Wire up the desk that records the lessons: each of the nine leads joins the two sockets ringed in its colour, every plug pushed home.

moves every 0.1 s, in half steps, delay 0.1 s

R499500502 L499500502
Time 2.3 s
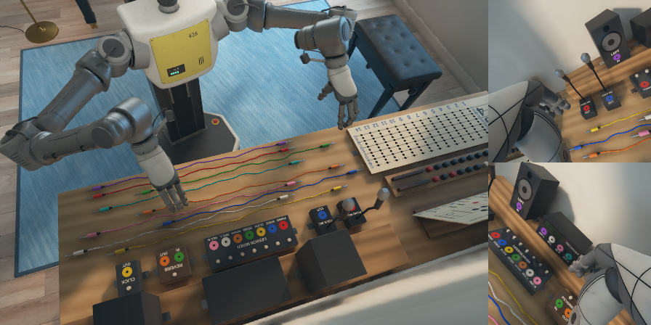C563 R454694332500600500551500414104t509490633i525612635m507613635r489613631e360677352 L572687394500600500449500586104t509510633i525388635m507387635r489387631e591680488

R499498502 L499498502
R499490502e506488499 L499492502e500488492
R499480502e506476499 L499482502e501478494
R499470502e506466499 L499470502e501466494
R499462502e506460499 L499462502e501456494
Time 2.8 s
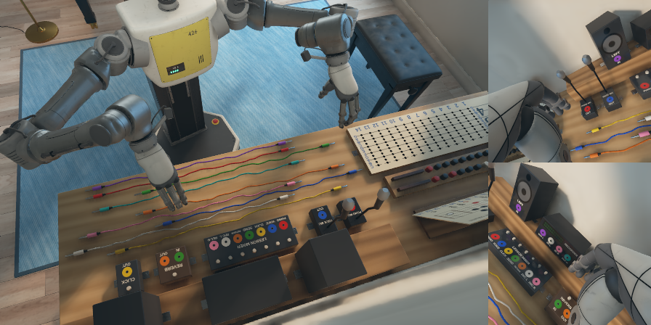C563 R454691332500600500551500414104t509490633i525612635m507613635r489613631e360674352 L572684394500600500449500586104t509510633i525388635m507387635r489387631e591678488

R500454502e508454498 L499452502e500450492
R500452502e508452498 L499450502e500452490
R499456502e508456498 L500456502e500456492
R499460502e506458499 L500462502e501456494
R499462502e506458499 L499462502e500458492
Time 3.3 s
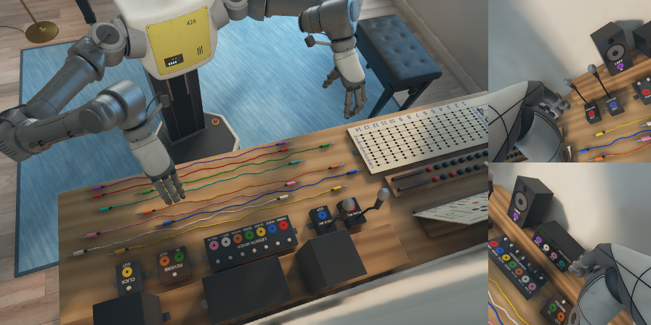C563 R454679332500600500551500414104t509490633i525612635m507613635r489613631e360663352 L572671394500600500449500586104t509510633i525388635m507387635r489387631e591666487

R499460502e506456499 L499458502e501456494
R499460502e506456499 L499460502e501456496
R499458502e506456499 L499460502e500456492
R499460502e506456499 L499462502e501458494
R499460502e506456499 L499458502e501456494
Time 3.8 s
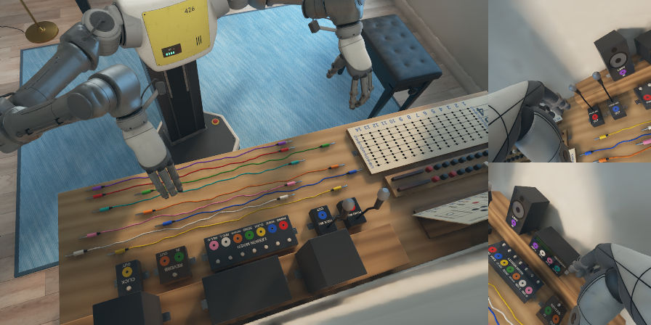C563 R454667332500600500551500414104t509490633i525612635m507613635r489613631e360652352 L572660394500600500449500586104t509510633i525388635m507387635r489387631e591655488

R499460502e506458499 L499460502e501454494
R499460502e506456499 L499458502e500456492
R499462502e506456499 L499462502e501458494
R499460502e506456499 L499460502e501456494
R499460502e506456499 L499460502e501456494
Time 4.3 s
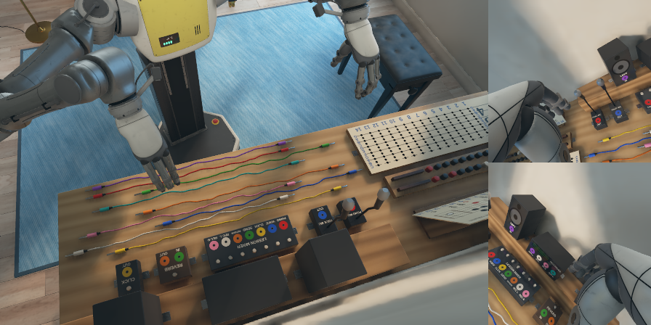C563 R454657332500600500551500414104t509490633i525612635m507613635r489613631e360641352 L572650394500600500449500586104t509510633i525388635m507387635r489387631e591645487

R499458502e506456499 L499456502e501452494
R499458502e506456499 L499460502e501454494
R499458502e508456498 L499458502e501454494
R499458502e506456499 L499460502e500456492
R499462502e506458499 L499460502e501456494
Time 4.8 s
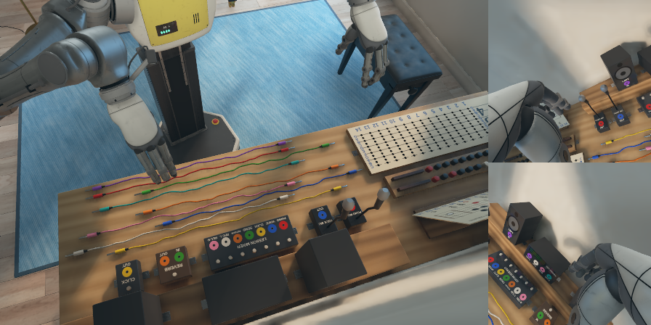C563 R454645332500600500551500414104t509490633i525612635m507613635r489613631e360630352 L572638394500600500449500586104t509510633i525388635m507387635r489387631e591633488

R499464502e506460499 L499464502e501458494
R499470502e504462499 L499470502e501462494
R499478502e504468499 L499478504e501470498
R499488502 L499488504
hold
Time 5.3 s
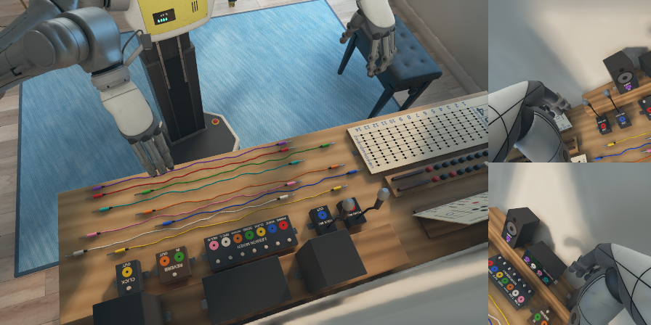C563 R454637332500600500551500414104t509490633i525612635m507613635r489613631e359620352 L572630394500600500449500586104t509510633i525388635m507387635r489387631e591623488

hold
hold
hold
L499500502
B502502495
B507508482
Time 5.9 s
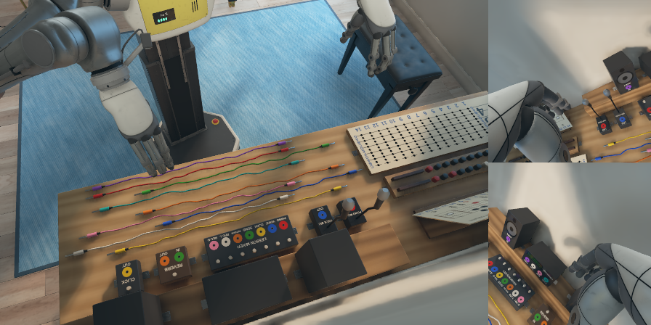C563 R454637332500600500551500414104t509490633i525612635m507613635r489613631e359620352 L572630394500600500449500586104t509510633i525388635m507387635r489387631e591623488

B515515464
B522522448
B525525440
B525525440
B522521447
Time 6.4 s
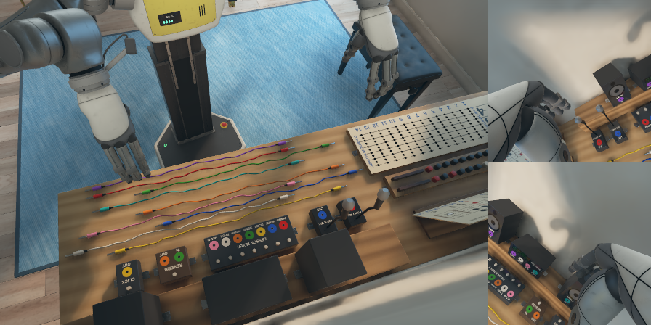C563 R443637327500600500539500408104t509490633i525612635m507613635r489613631e352620361 L568630372500600500461500592104t509510633i525388635m507387635r489387631e600623463

B516516461
B508508480
hold
hold
hold
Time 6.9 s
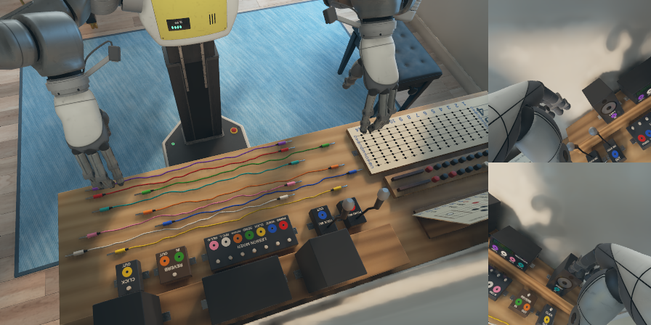C563 R433637325500600500528500404104t509490633i525612635m507613635r489613631e347620369 L563630355500600500473500596104t509510633i525388635m507387635r489387631e606623441

hold
hold
hold
hold
hold
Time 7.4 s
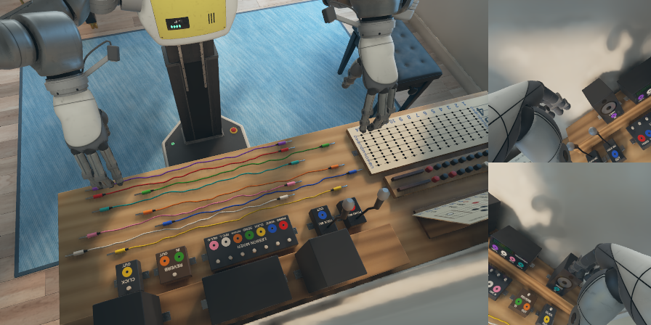C563 R433637324500600500528500404104t509490633i525612635m507613635r489613631e347620368 L563630354500600500472500596104t509510633i525388635m507387635r489387631e605623441

hold
Li499500500m500504500
Li497500500m499525496r499517501
Li494500500m499554477r499546491
Li493500500m500556458r500565460
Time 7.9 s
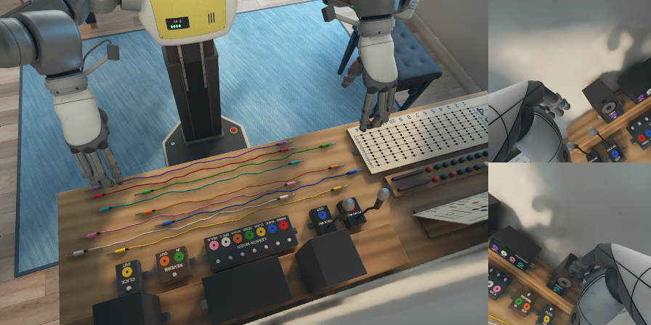C563 R433637325500600500528500404104t509490633i525612635m507613635r489613631e347620368 L563630355500600500472500596102t509510633i524387635m506396635r488391632e606623441

Lm501534455r501548443
Lm501512473r502520454
hold
Lm500501494r500500494
hold
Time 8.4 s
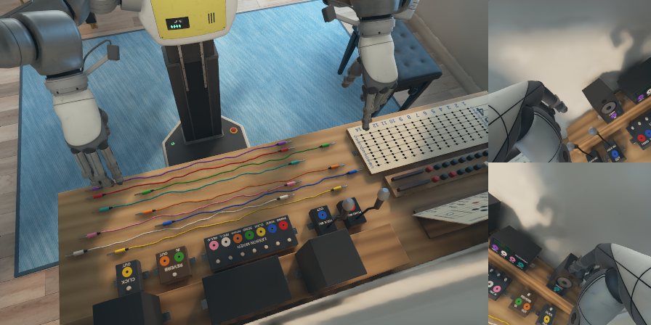C563 R433637325500600500528500404104t509490633i525612635m507613635r489613631e347620368 L563630355500600500472500596073t509510633i517389635m506453585r489457574e606623441

Ri499500500m500496500
Ri497500500m499475496r499483501
Ri494500500m499446477r499454491
Ri493500499m500444458r500435460
Rm501466455r501452443
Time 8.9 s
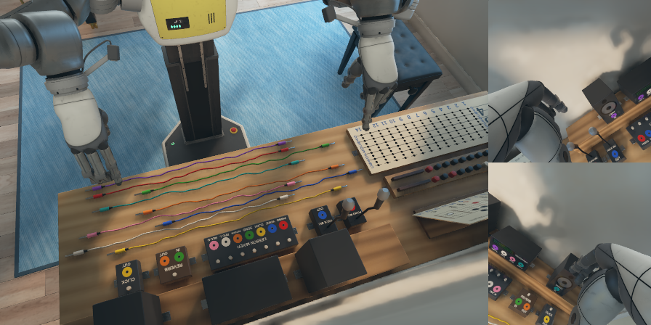C563 R433637325500600500528500404091t509490633i522612635m506582629r488591631e347620368 L563630355500600500472500596073t509510633i517389635m506453581r489457572e606623441

Rm501488473r502480454
hold
Rm500499494r501500494
hold
R501502504
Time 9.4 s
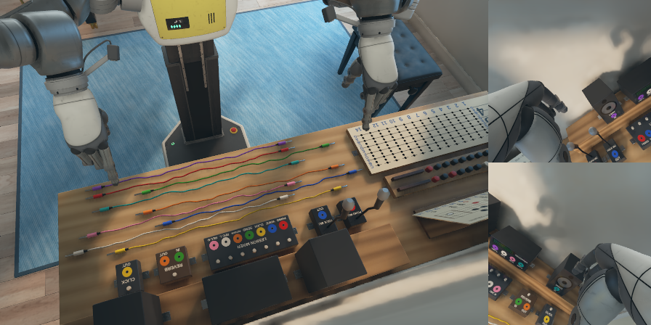C563 R433637325500600500528500404074t509490633i517612634m506547584r490543573e347620368 L563630355500600500472500596073t509510633i517389635m506453581r489457572e606623441

R505506505501500496500
R516514506504500491500
R528524512508500484500e501512498
R537532518513500476500e498514500
R547536524517500469500e501522498
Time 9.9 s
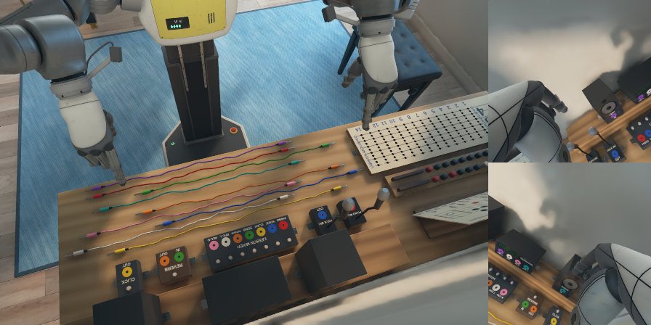C563 R437640326506600503528502404074t509490633i517612634m506547581r490543572e347622368 L563630355500600500472500596073t509510633i517389635m506453581r489457572e606623441

R559540531522502462500e498532499
R567540539528506454500e499536502
R571538547536510446500e495542505 Le496496491
R574532552545512440500e496546507
R574526552554518435500e492558510
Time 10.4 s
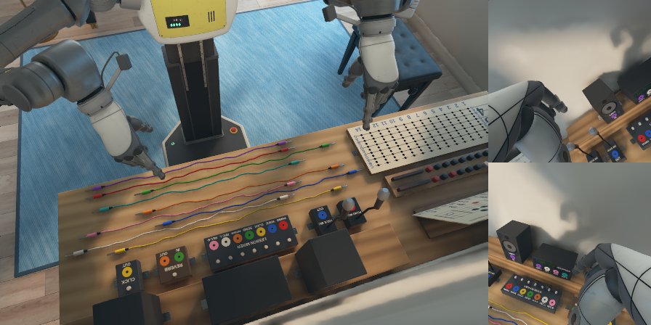C563 R454648335542588524527513404074t509490633i517612634m506547581r490543572e346630369 L563629355500600500472500596073t509510633i517389635m506453581r489457572e606622442

R570510549563524431500e491558514
R562502543573528427500e488560519
R550492529581534425500e487566524
R541480509586538423500e495568522
R534470486589540419500e507574519
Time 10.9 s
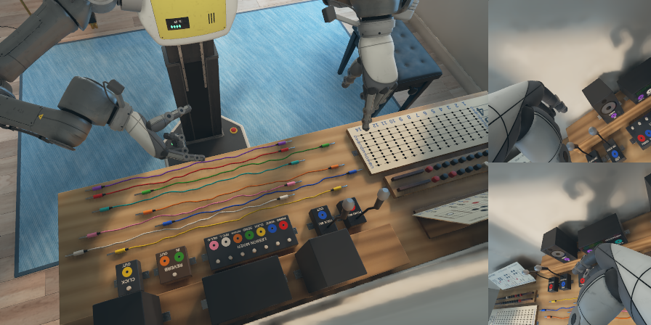C563 R474648347587525543526551418074t509490633i517612634m506547581r490543572e343645374 L563630355500600500472500596073t509510633i517389635m506453581r489457572e606623441

R524464461591542416500e516582517
R507466443592544414500
R487480429594544411500
R464500420593544409500
R443524417591544410500e534584529
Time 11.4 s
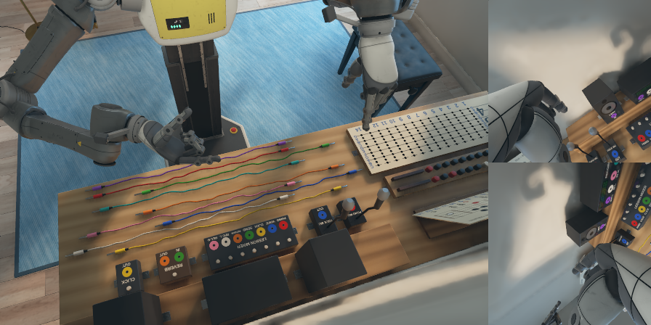C563 R478636333579439491553575460074t509490633i517612634m506547581r490543572e347666379 L563630355500600500472500596073t509510633i517389635m506453581r489457572e605623441

R427552419591546408500e534578531
R415580428587548409500e537576534
R408608442583550410500e538574538
R406628461577552411500e539570540
R407642483570554415500e539568544
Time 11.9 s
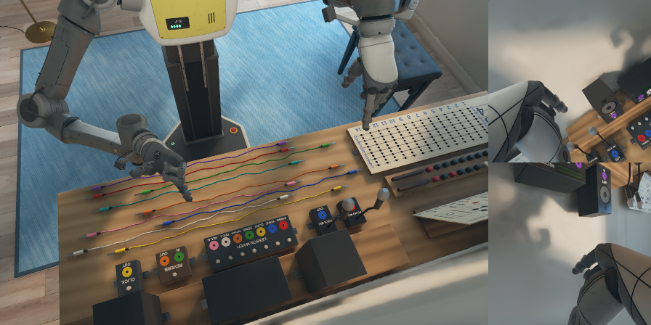C563 R455651310503442419590536477074t509490633i517612634m506547581r490543572e355688389 L563630355500600500472500596073t509510633i517389635m506453581r489457572e606623441

R411650507564556423500e540564548
R417652531557558429500e540558548
R427648549550558436500e540552546
R437638561546558444500e539546544
R447626570540556451500e539542542
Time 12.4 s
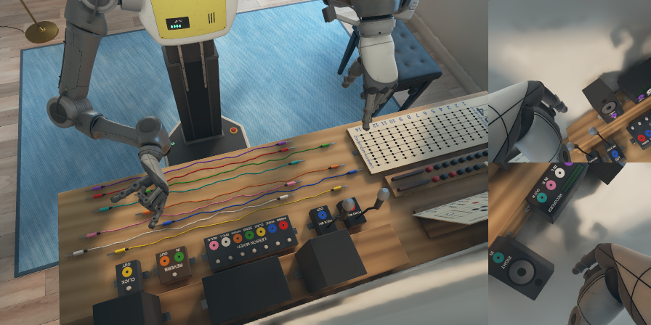C563 R431692312442510419581495442074t509490633i517612634m506547581r490543572e363703403 L563630355500600500472500596073t509510633i517389635m506453581r489457572e606623441

R455612577534554461500e536536539
R464594579529550468500e533530533
R473578575524544473500e530524530
R479564567520538479500e527520524
R483550556515532486500e523516517
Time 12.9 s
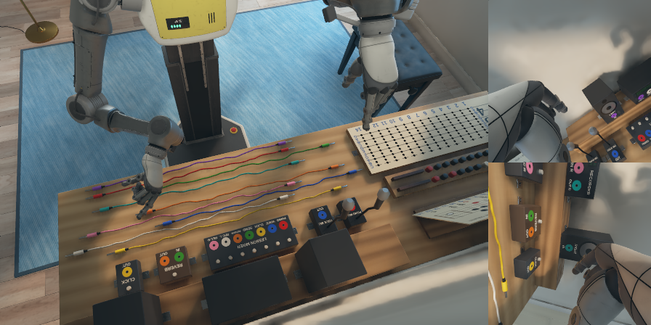C563 R419721333425552459545494411074t509490633i517612634m506547581r490543572e370712414 L563630355500600500472500596073t509510633i517389635m506453581r489457572e605623441

R486536545512524491500e519512512
R493524531509516494500e514506507
R496512517505510497500e510502500
hold
R499502502
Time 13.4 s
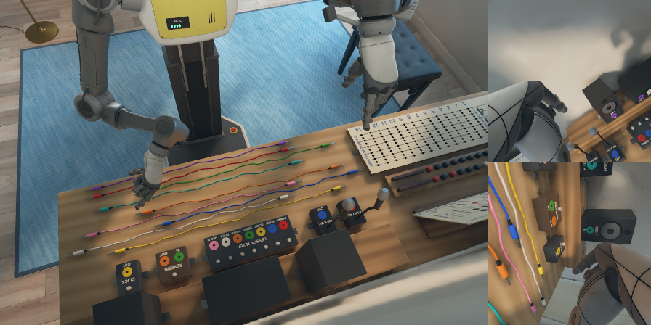C563 R417729344424561479527500404074t509490633i517612634m506547581r490543572e373715419 L563630355500600500472500596073t509510633i517389635m506453581r489457572e605623441

hold
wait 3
R496502501
hold
R497502503
hold
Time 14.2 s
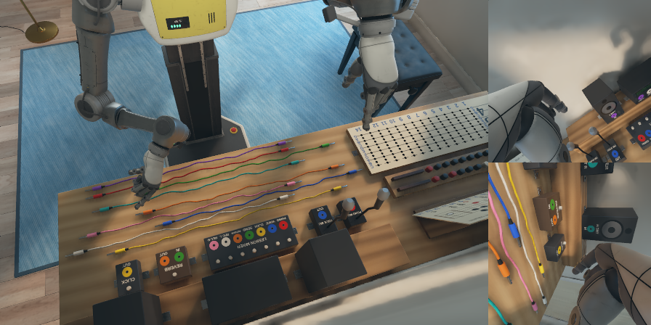C563 R416730344424561480526501404074t509490633i517612634m506547581r490543572e373715419 L563630355500600500472500596073t509510633i517389635m506453581r489457572e605623441

hold
hold
R501502494t500503501i499495502 L504502526501500496500t500497501i499501501
R503502485t501506501i500490502 L514502550502500491500t501494501i499505501
R505500480t502509500i500487501 L534500574503500487500t502491501i500508501
R507500478498500499500t502510500i500488500 L550502589504502485500t502490500i500509500
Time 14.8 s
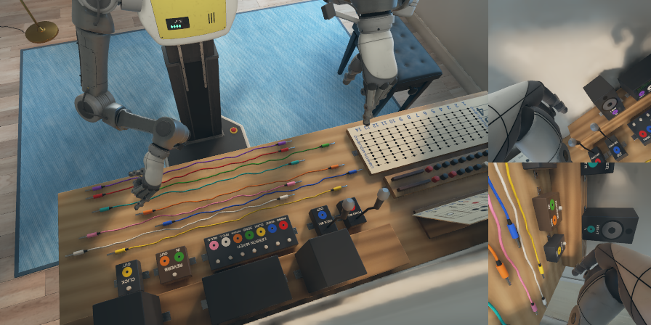C563 R417730342424561480526501404068t509493634i516607636m506547581r490543572e374715418 L565630360503600501472500596069t509507634i516392635m506453581r489457572e607622445

R505506480t502510500i500491500 L558522585506502482500t501491500i500510500
R504510485t502510500i500491500 L560544570505502480500t502491500i500510500
R502516489t502510500i500490500 L553570541505500480500t502491500i500510500
R500522492t502510500i500490500 L545592516507500480500t502490500i500510500
R499526494t502510500i500490500 L538606497507502480500t502490500i500510500
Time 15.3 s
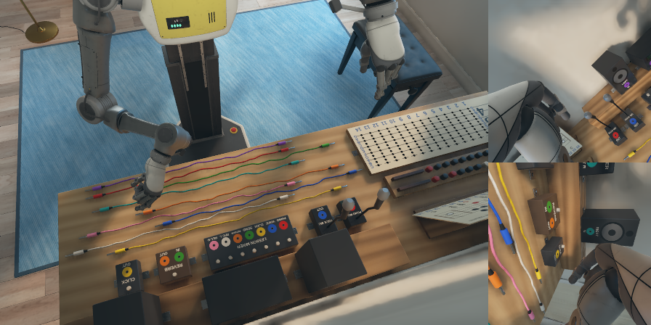C563 R418731338424561479526500403043t512509634i516589636m506547581r490543572e376715415 L580638378519598504474501596045t512492634i516408636m506453581r489457572e612619469

R500524498t502510500i500490499 L536608489505502480500t502491500i500511500
R498522500t502508500i500489499 L533608490504500481500t501492500i500511500
R499522502t501507500i500495500 L527608493504500481500t501493500i500511500
R497522503t501508500i500496500 L522610497504502481500t501493500i500506500
R497524503t500498500i500499500 L517612502504502481500
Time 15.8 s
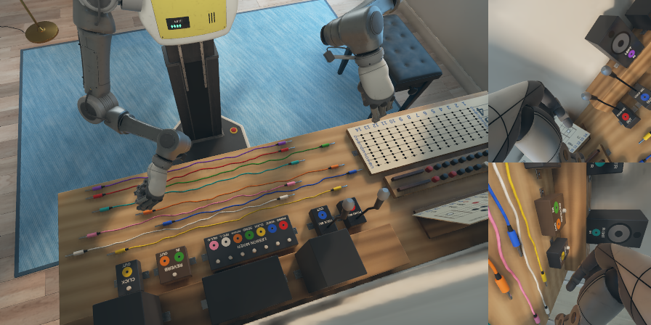C563 R419737337424561479526500404022t514523634i517574635m507547580r490543572e376715416 L591666376536593509474500597023t514478634i516424636m507453580r489457572e613632472

R498524500t500511498i501485497m500500498r499501498 L513614509504502481500t501489497i502515496m500500498r500500498
R498524500t500500501i500499500m500500499r499500500 L506616517504500481500t500501500i500502500m500500499r501500500e492556502
R496524501t500503501i499501501m500500501e497498495 L502614524504500481500t500499500i499498500m500500501
R499524502t500508498i500494498m500500501r501500500 L499612531505502480500t500494499i500504499m500500501r500499500
R498524500t503526491i504475491m500500497r500500497 L499610531505502480500t502476493i503523492m500500497r500500497
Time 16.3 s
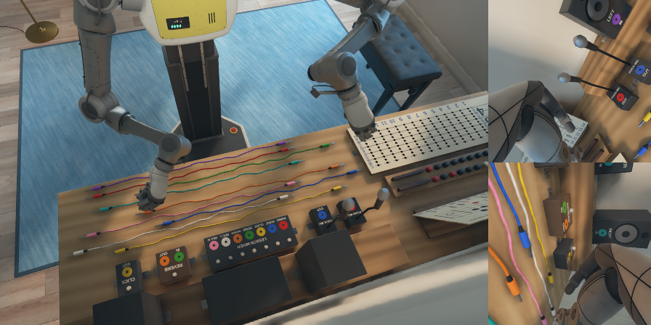C563 R418743337424561479526500403014t515528634i517570635m507547580r489543571e376716417 L595696379551585512475501597014t515472634i517431635m507453580r490457571e611648472

R499524502t500499500i500503500m500500499r500501500 L499612529504502481500t500500501i500497501m500500499r499500500
R498524500m500500501r500500501 L501614520504500481500i498488503m500500501r500500501
R498526500 L505614511505500480500e473566490
R498524500 L505616505505502480500e471560484
R498524500i499501501 L505614503504502481500e469560483
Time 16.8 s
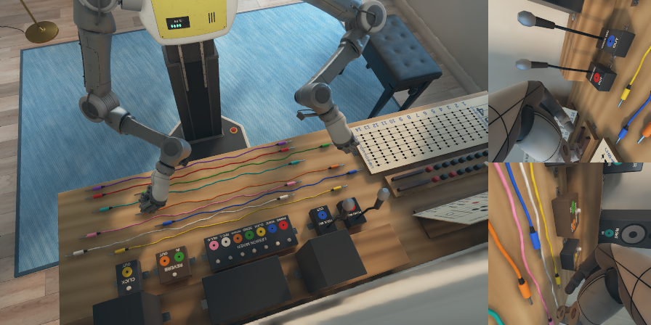C563 R418749337424561479526500403011t515531634i517570635m507547580r489543571e377716418 L597725385565574516476500597011t515469634i516430635m507453580r489456571e604667473

R498524500 L501610504504502483500i500499500e465560482
R499522502 L499602504504502483500e465556482
R499516502 L499578502
R499512502 L498552500501502494500
R498506500 L498526500
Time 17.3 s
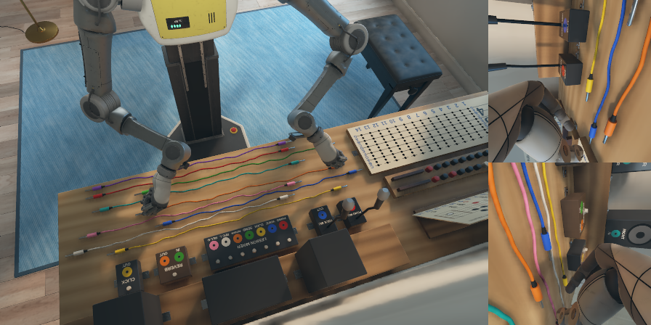C563 R418754337424561479526500404013t515530634i516571636m507547580r489543571e377717419 L598751386576563518478500597013t515470634i516429635m507453580r489456571e595682469

hold
hold
hold
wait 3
L496500501
hold
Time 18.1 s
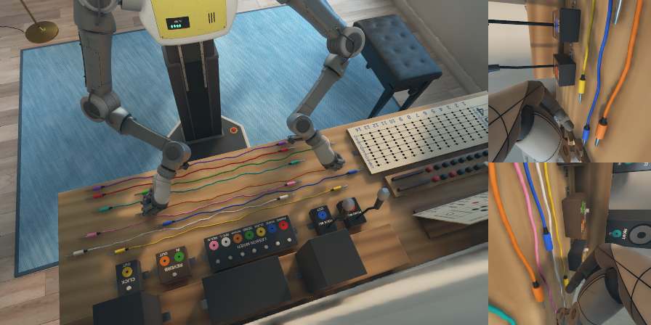C563 R418755337424562479526500404013t515530634i516571636m507547580r489543571e377717419 L598755385577562517478500598013t515470634i516429635m507453580r489456571e594684469

hold
hold
R499520504 L499520502500496500500
R499538506500502500500 L497538503500492500500
R499546506 L494544501500492500500
R499544502 L496542499
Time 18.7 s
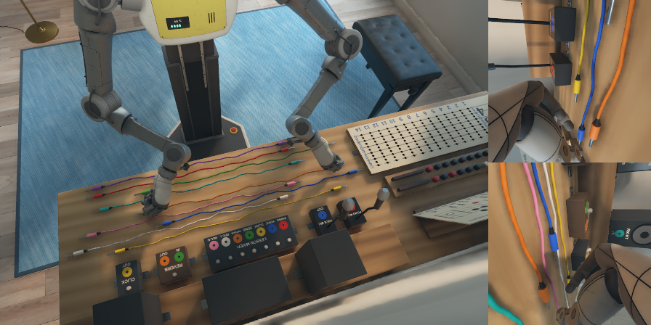C563 R419758337424561480526500403013t515530634i516571636m507547580r489543571e378717420 L598758386576562519475500597013t515470634i516429635m507453580r489456571e592687468

R499536502 L498534500
R499526502 L499524502e496504491
R499514502 L499512502
R500506500 L498504500
hold
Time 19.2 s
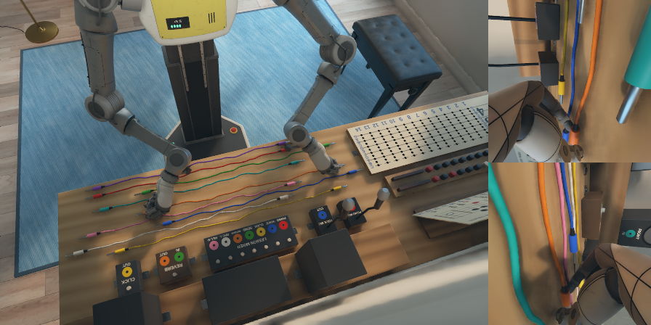C563 R419766338424561480525500403013t515530634i516571636m507547580r489543571e380718421 L598766386576562521474500596013t515470634i516429635m507453580r489456571e589690466

Rt500502500i500497500 Lt501497500i500502500
Rt501505500i501494500 Lt501494500i500505500
Ri501493500
Rt501504500i501493499 Lt501495500i500505500
Rt501504500i501492499 Lt501496500i501505500
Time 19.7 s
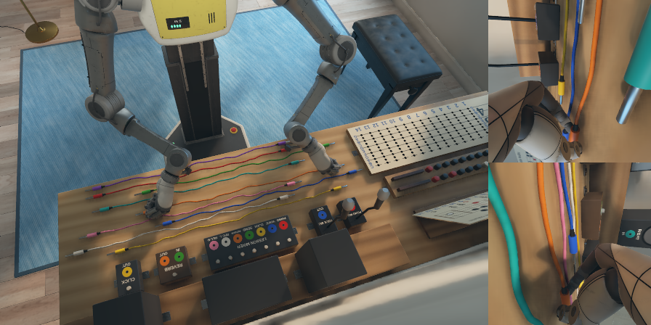C563 R419766338424561480525500403007t516534634i517567636m507547580r489543571e380718421 L597766386576562521474500597005t516465634i517433636m507453580r489456571e589690466

Lt501496500i501505500
Rt501504500i501494500 Lt500499500i500502500
Rt500504499i501495498m500500499 Lt501494498i501507498m500500499r500500499
Rt501509497i502490496m500500497r500500497 Lt501489496i502512496m500500496r500500497
Rt501514495i503485494m500500496 Lt501490496i502510496
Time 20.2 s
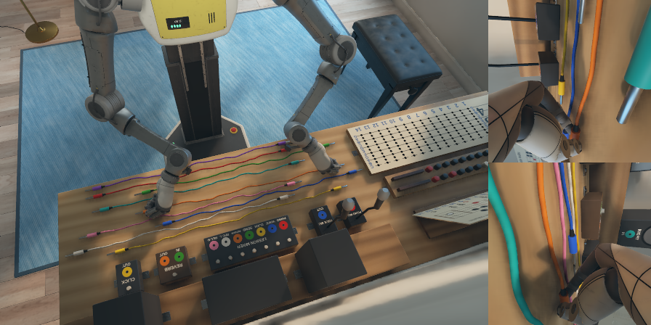C563 R419766338424561480526500403002t516536634i517563636m507547580r489543571e380718421 L597766386576562521474500597001t516462634i517436636m507453580r489456571e589690466

Rt501513496i502486495r500500497 Lt501495498i501506498m500500497r500500497
Rt501513496i502485495m500500497r500500497 Lm500500497r500500497
Rt501513496m500500497r500500497 Lt500494499m500500497r500500497
Rt501513496m500500497r500500497 Lm500500497r500500497
Rt501513496m500500497r500501497 Lt501493498m500500497r500499497
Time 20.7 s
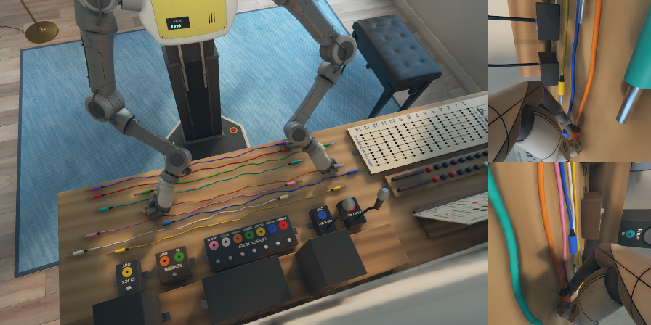C563 R419766338424561480525500403001t516537634i517562636m507547574r489543566e380718421 L597766386576562521474500597002t516463634i517437636m507453574r489456566e589690466

R499500502t501515495i503483494m500500497r500501497 L496498501t501492497i501508497m500500497
R499486502501502496500t501517494i503482493m500500497r500501497 L483484496499498502500t501491497m500500497r500499498
R498466500502502491500t501515495i503485494m500500497 L465464490496498509500t501491498i501509497m500500497r500499498
R498446500504502481500t501509497i502490496m500500497r500501498e475492498 L440444484491498521500t501491498m500499497r500499498
R497436503505502468500t500508498i501491497m500501497e468490504 L421436480487496530500
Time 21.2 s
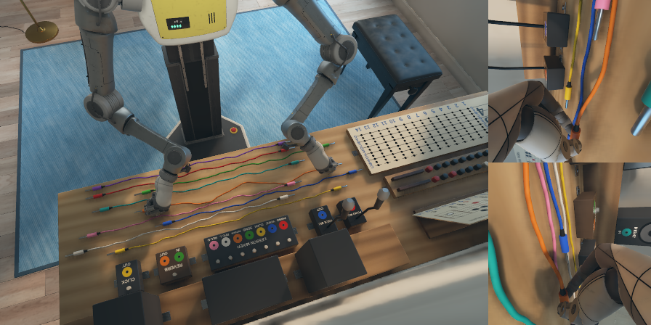C563 R419761338427565481525500403001t516537634i518561636m507548570r489545562e379718421 L592761384573566520473501596001t516462634i517437635m507452570r489455562e589690466

R496432501505504462500t501511497i502489496r500501499e469492508 L412432476486496534500t501490497r500499499
R496436501505504462500t501513496i502488496r500501499 L409434475486496536500t501489496i502512496
R496440501506504464500t501515495i502486495 L411438474486496536500t501487495i502514495e496502484
R498444500508502463500t501516495i502484494 L409444473486494536500t501486496e491506480
R500446498507502461500t502518494i503482493 L409446471484494537500t501487496e484512475
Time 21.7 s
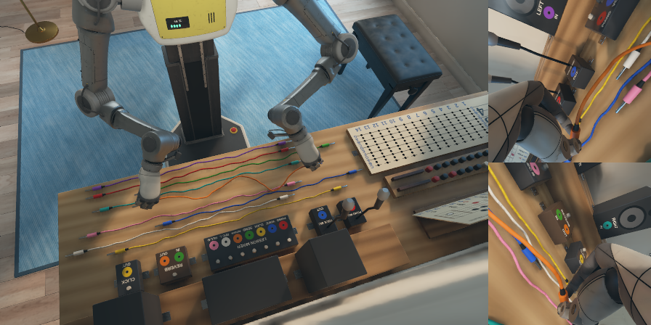C563 R420745338452587487521497402002t516537634i517562635m507549568r489546560e372716424 L568745377547587512469504595001t517461634i517437635m507451568r489453561e590689466

R499450494505504462500t501518494 L406450467484496537500t502486495i503515494e479516474
R499454488505504462500t502518494 L409454463486496536500t502485495i503516494e474520467
R502458481505504462500t502515495i503485494 L411460456486496536500t502485495e468522462
R504464474505504462500t501509497i502490497 L413466449484496537500t501484495e463522460
R507470468505504462500t501507498i501492498 L414472443484496537500t502483494i503517493e459522459
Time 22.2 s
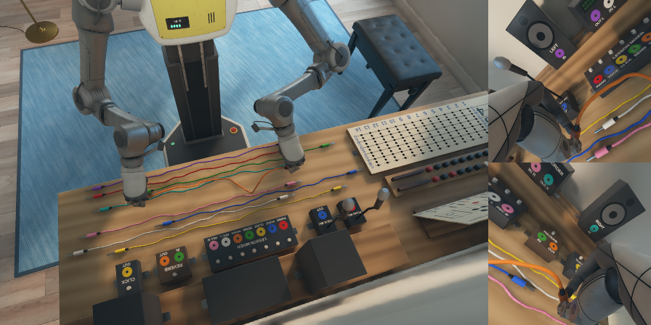C563 R421733335485599493517495402002t516537634i518562635m507549568r489546560e369716425 L543733366515599501463505593001t517461634i518437635m507451568r489453561e583694459

R509478461505502462500t501508498 L415480438484496537500t502483494e455524458
R510488456507502461500i501491497 L416486436484496537500t502483494e451524458
R511496452507504461500t501509497 L421494431484496537500t502483494e447524461
R514498447505504462500t501511497i502489496 L424500426484496537500e446524464
R514502441505504462500t502513496i502488496 L429504420484496537500e443522462
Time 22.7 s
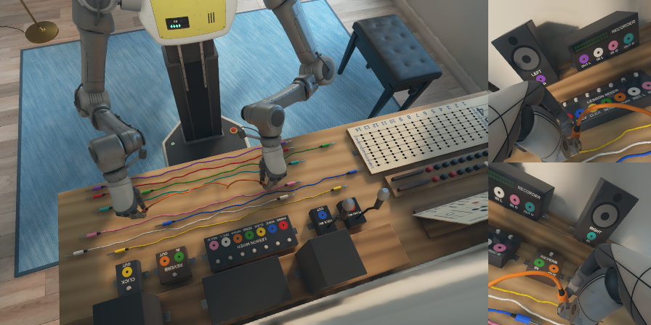C563 R426729323520598499513497401002t516537634i517562636m507549567r489546560e371715420 L520729348482598488458503591001t517461634i519437635m507451568r489453561e571701449

R517504434505504462500t502515495i502486494 L435504417484494537500e443518462
R519504425505504460500t502517495i502484494 L443504411482494537500e443512462
R521504417503504462500t502519494i503483493 L453508409482496537500e447508461
R523510410504504464500t502519493 L480512408484496535500e458502463
R523516410503504468500t502518493 L504518415485496530500e471496466
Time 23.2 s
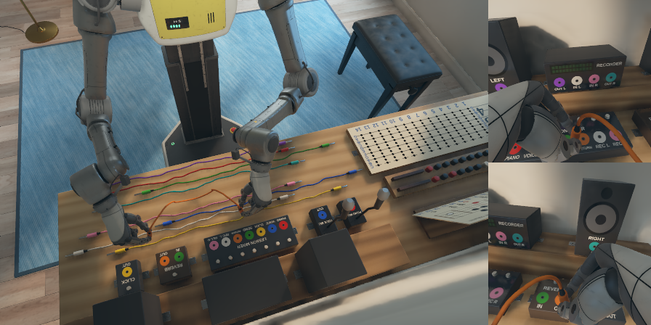C563 R432729304553585503509498400001t516537634i517561635m507549567r489546560e376713410 L503729324452584475454500589001t517461634i519437635m507451568r489453561e556705439

R517522434502502481500t502518494 L514524441490496517500e481494474
R512524464t502518494 L513526468
R505516488498502500500t502518494 L508516490498498500500
Rt502518494
Rt502512496i502488496
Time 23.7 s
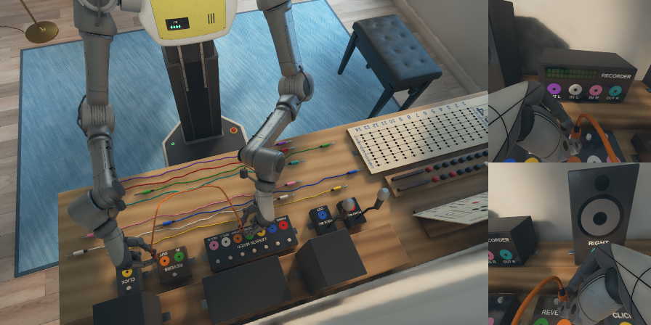C563 R436733291563578504508499400001t516537634i518561635m507549567r489546560e382709400 L505733312444577470453499588001t517461634i519437635m507451568r489453561e551705434

Rt501508498i500493498
hold
Ri501492497
R502500501 L502502501
R505500503 L503502503
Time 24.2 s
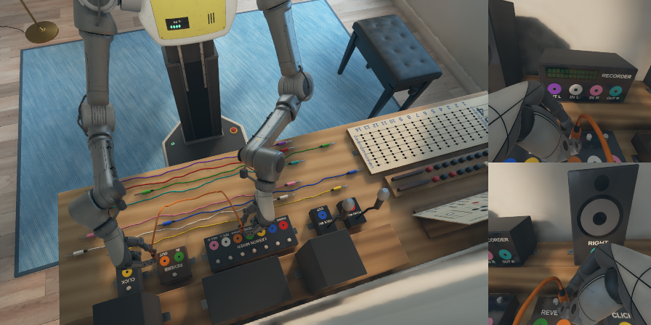C563 R436733291562578503507498400002t516537634i517562636m507549567r489546560e382709400 L505733312444577470452500588001t517461634i519437635m507451568r489453561e551705434

L503502503
Lt504483494i501516494
hold
Lt505483494
Lt505483494
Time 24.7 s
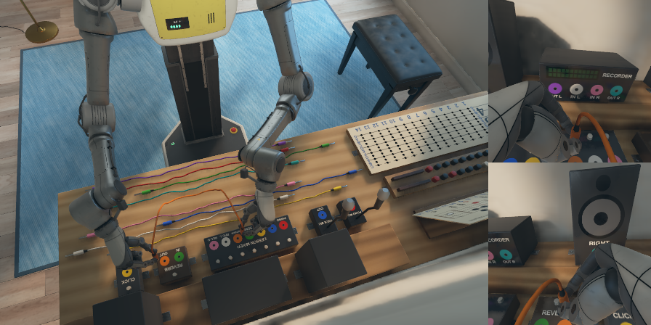C563 R436733291562578503507498400002t516537634i518562635m507549567r489546560e382709400 L505734312444577470452500588001t517461634i517437635m507452568r489453561e551705434

Lt505483494
Lt505483494
R502508501502500500500 L498508500t505483494
R507524502506500499500 L493524498504500501500
R511540502510500498500 L489540497509500502500
